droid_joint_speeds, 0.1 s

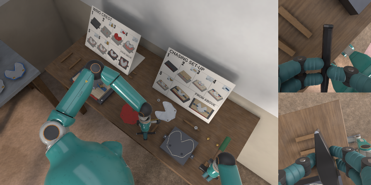R joints 107 100 -104 118 101 -75 -133, 366 -400 134, -5 -3 -100, -98 21 4, 19, tips 0 -18 146, 12 14 146, -12 21 148. L joints 112 37 -101 108 108 -56 125, 345 -17 72, -16 -13 -98, -74 -64 21, 4, tips 0 12 129, 12 -9 130, -12 -9 130. Torso joints 468. Base. Camera 49 -238 1266, 36 30 -88, 62 -79 -2

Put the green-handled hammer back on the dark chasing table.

[-0.14, -0.64, 0.07, -0.92, 0.13, 0.01, -0.30, 0.97, 0.000, 0.000, 0.000, 0.000, 0.000, 0.000, 0.000, 0.000, 0.000, -0.22, -0.20, -0.24, -0.08, -0.32, 0.29, 0.08, 1.00, 0.000, 0.000, 0.000, 0.000, 0.000, 0.000, 0.000, 0.000, 0.000, 0.003, 0.000, 0.000, 0.00]
